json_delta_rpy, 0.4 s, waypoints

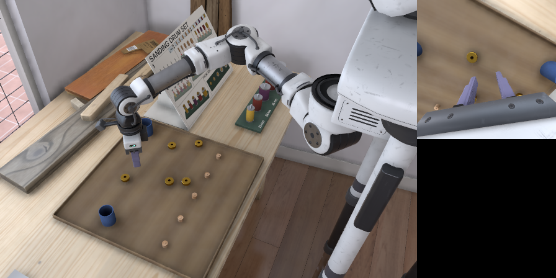R 761 95 73, -1 0 -100, 64 -77 0, 42. Base. Camera 195 713 952, 32 -63 -70, -89 -46 1

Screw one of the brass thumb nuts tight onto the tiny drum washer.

{"arm": {"position": {"x": 15.2, "y": 48.2, "z": -28.5}, "rotation": {"roll": -0.1, "pitch": -0.3, "yaw": 1.6}}}
